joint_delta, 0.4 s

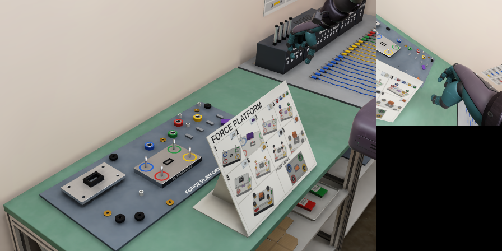R joints -9 18 -37 126 -97 -24 83, 461 -112 343, 0 0 -100, 100 0 0, 24, tips 15 20 125, 15 74 126, 6 44 74, -10 40 66, -21 39 60. Torso joints 889. Base. Camera -253 1114 951, 59 -61 -53, -71 -70 1

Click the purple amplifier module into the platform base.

R502497499503500499497499t501500499i500500500m500500500r500501499l500500500 B528518560
